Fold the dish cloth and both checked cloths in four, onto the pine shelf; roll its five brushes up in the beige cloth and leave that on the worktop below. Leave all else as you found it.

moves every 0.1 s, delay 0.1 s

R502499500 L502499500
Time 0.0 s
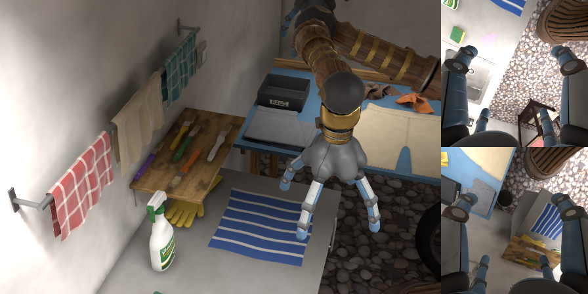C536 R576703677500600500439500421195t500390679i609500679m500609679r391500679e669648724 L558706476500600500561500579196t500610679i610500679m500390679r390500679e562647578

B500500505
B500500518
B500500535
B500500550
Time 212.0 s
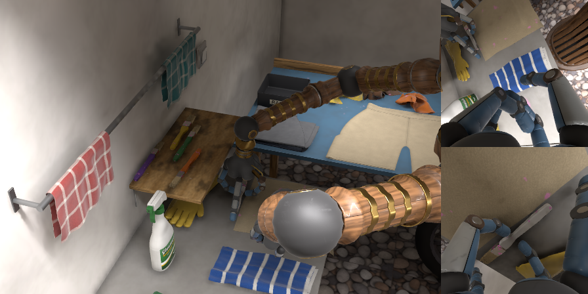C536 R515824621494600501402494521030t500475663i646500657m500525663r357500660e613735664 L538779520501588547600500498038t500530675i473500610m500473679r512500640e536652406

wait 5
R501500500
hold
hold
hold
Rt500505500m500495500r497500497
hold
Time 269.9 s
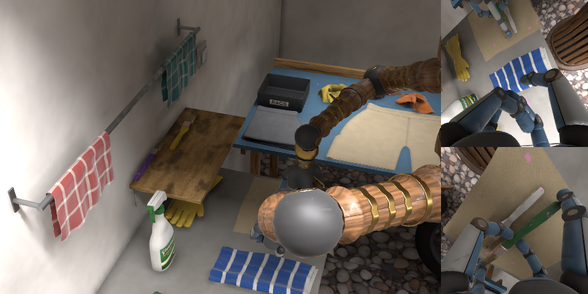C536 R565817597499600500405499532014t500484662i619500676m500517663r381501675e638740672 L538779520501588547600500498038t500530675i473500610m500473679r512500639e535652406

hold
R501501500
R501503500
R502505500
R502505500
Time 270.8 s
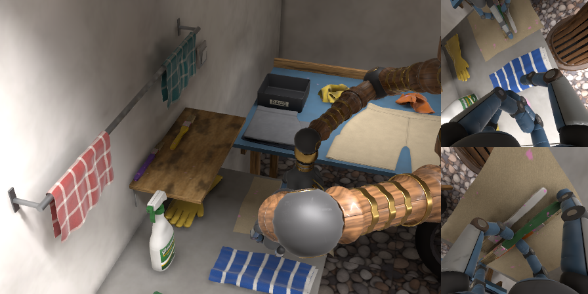C536 R566820597499600500405499532014t500484662i619500676m500517663r381501675e639741671 L538779520501588547600500498038t500530675i473500610m500473679r512500639e535652406

R501503500
R501501500
hold
hold
hold
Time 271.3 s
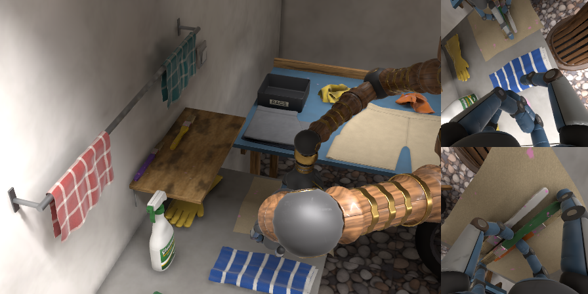C536 R566822597499600500405499532014t500484662i619500676m500517663r381501675e639742671 L538779520501588547600500498038t500530675i473500610m500473679r512500639e535652406

Rt500502499i498500501m500497499r502500501
Rt500501500i500500501m500499500r500500501
Rt500499500i499500500m500501500r501500500
Rt500498499i499500500m500502499r501500500
Rt500497499i501500499m500502499r500500499
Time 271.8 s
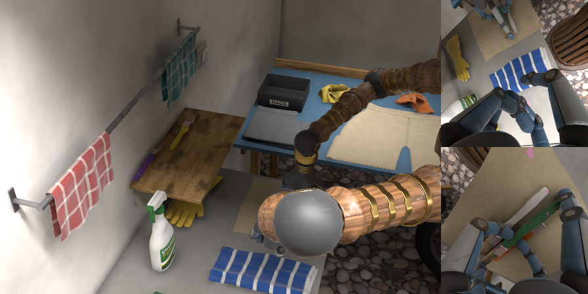C536 R566822597499600500405499532016t500483663i620500676m500518664r380501675e639742671 L538779520501588547600500498038t500530675i473500610m500473679r512500639e535652406

Rt500497499i499500500m500503499r501500500
Rt500493500i511500494m500507500r489500494
Ri517500490m500506500r482500490
Ri517500490r483500490
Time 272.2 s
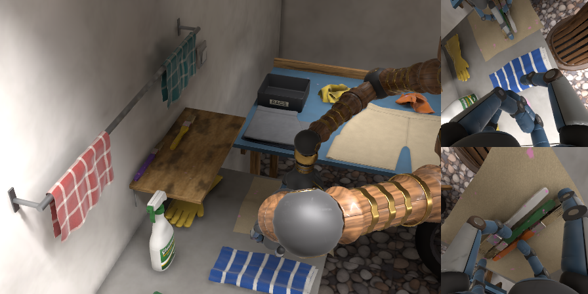C536 R566822597499600500405499532026t500477662i624500673m500523663r376501672e639742671 L538779520501588547600500498038t500530675i473500610m500473679r512500639e535652406

Ri515500489r486500490
Ri511500491r490500492
hold
Rr495500496
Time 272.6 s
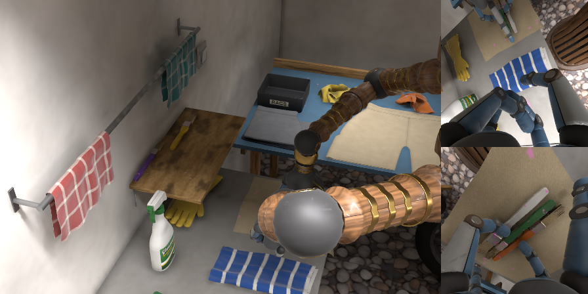C536 R566822597499600500405499532032t500474662i642500661m500526663r358500661e639742671 L538779520501588547600500498038t500530675i473500610m500473679r512500639e535652406

R500499500i502500498
hold
hold
hold
R501490500e497494503
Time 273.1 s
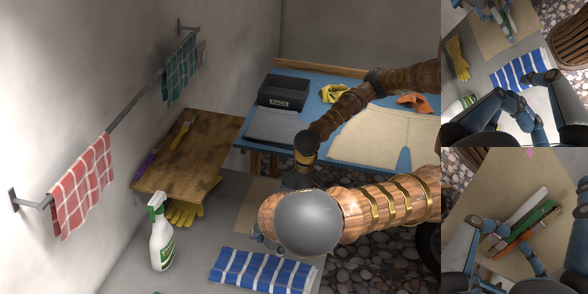C536 R565822597499600500405499532032t500474662i645500658m500526663r354500658e639742671 L538779520501588547600500498038t500530675i473500610m500473679r512500639e535652406

R501479500e495490505
R500475500e495490505
R500478500
R501487500
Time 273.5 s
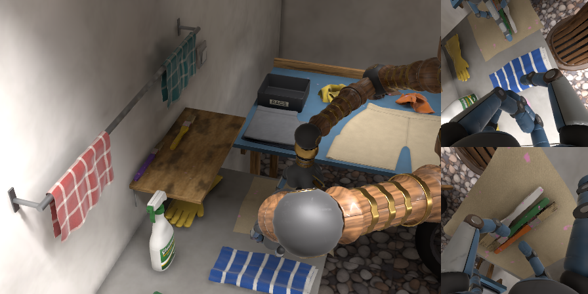C536 R565816597499600500405499532032t500474662i645500658m500526663r354500658e638738673 L538779520501588547600500498038t500530675i473500610m500473679r512500639e535652406

hold
R501499500
hold
R501499500t500497500m500503500
R501493501t500492501m500509501
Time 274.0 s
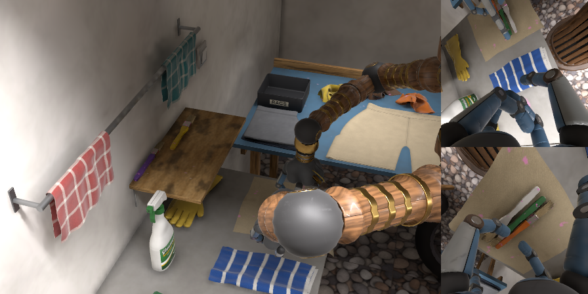C536 R565811597499600500405499532032t500474662i645500658m500526663r354500658e637737673 L538779520501588547600500498038t500530675i473500610m500473679r512500639e535652406

R500486501t500489506m500514508
R500483502t500485514m500517515
R499481502t500484514m500518514
R499479503t500482509m500518508
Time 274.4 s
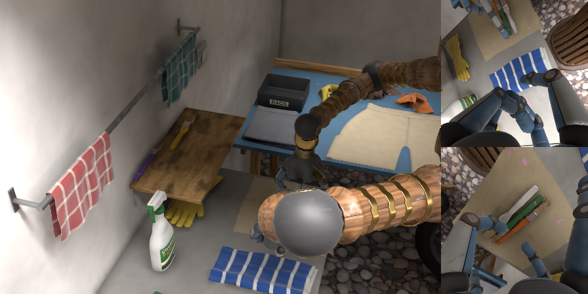C536 R565806598499600500405499532056t500463669i645500658m500539670r354500658e637735674 L538779520501588547600500498038t500530675i473500610m500473679r512500639e535652406

R498478504t500481504m500518503
R497477503t500482501m500519501e493487505
R495476504t500482500m500519500
R494475505t500481500m500519500
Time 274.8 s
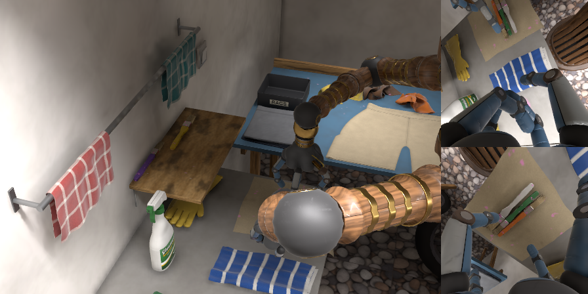C536 R563797599499600500405499532100t500440679i645500658m500560679r354500658e635731676 L538779520501588547600500498038t500530675i473500610m500473679r512500639e535652406

R494475505t500480500m500519500
R493475507t500481500m500519500
R491474508t500481500m500519500
R489473508t500486500m500517499e489483503
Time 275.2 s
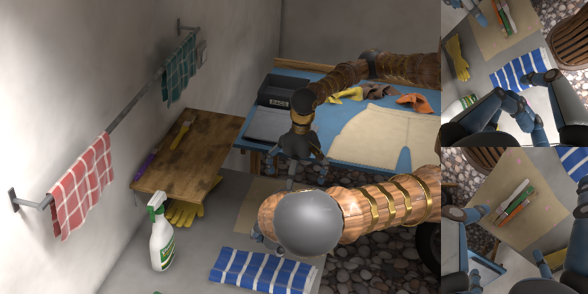C536 R561787602499600500405499532141t500419679i645500658m500580679r354500658e632725677 L538779520501588547600500498038t500530675i473500610m500473679r512500639e535652406

R488472509t500489500e488478504
R485471510t500493500e487465507
R481470512m500502500e486460507
R478471513t500500499e486470503
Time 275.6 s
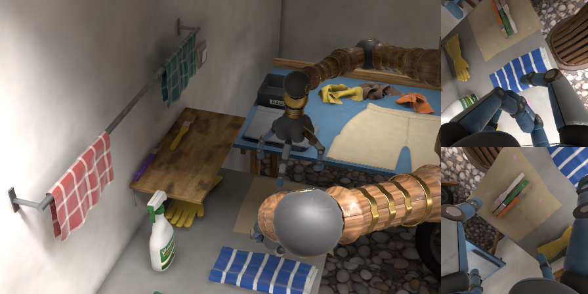C536 R554773606499600500405499532179t500400679i645500658m500599679r354500658e628714680 L538779521501588547600500498038t500530675i473500610m500473679r512500639e535652406

R476474514t500502500e488482500
R475480515e488487498
R475486515e489489498
R474493514
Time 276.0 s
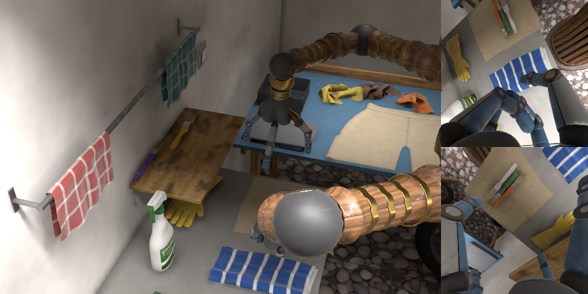C536 R543762613499600500405499532180t500400679i645500658m500600679r354500658e622704680 L538779520501588547600500498038t500530675i473500610m500473679r512500639e535652406

R473498514
R472499515
R470500516
R469500516e484494493
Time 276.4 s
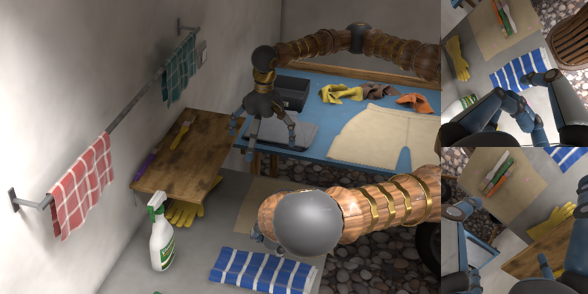C536 R532760619500600500405500532180t500401679i645500658m500600679r354500658e616702678 L538779520501588547600500498038t500530675i473500610m500473679r512500639e536652406

R470501515e483494492
R471501515e483496491
R471501514e481498489
R471501513e480498488
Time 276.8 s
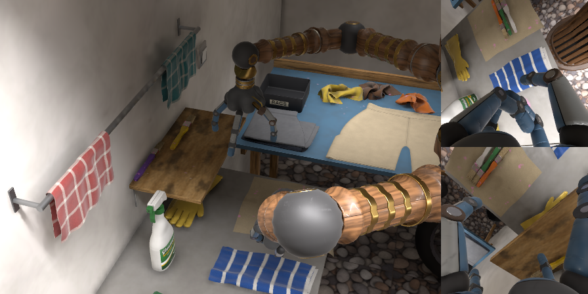C536 R516761627500600500405500532180t500401679i645500658m500600679r354500658e609699675 L538779520501588547600500498038t500530675i473500610m500473679r512500639e536652406

R472502512e481498488
R474502511e482498488
R476502510e483498488
R478503509e484499488
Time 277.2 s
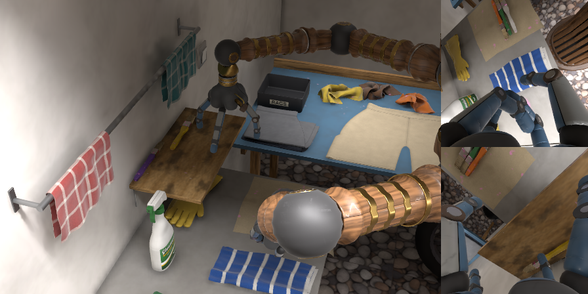C536 R503762633500600500405500532180t500401679i645500658m500600679r354500658e601698670 L537779520501588547600500498038t500530675i473500610m500473679r512500639e536652405

R479503508e483499487
R481504508
R482504507
R483504507
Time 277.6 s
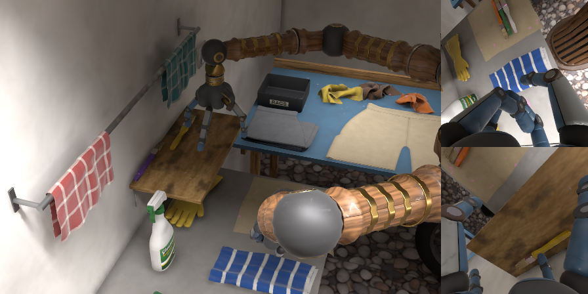C536 R494763636500600500405500532180t500401679i645500658m500600679r354500658e595698665 L538779520501588547600500498038t500530675i473500610m500473679r512500639e536652405

R485504506
R487504505
R489502505
R494500502
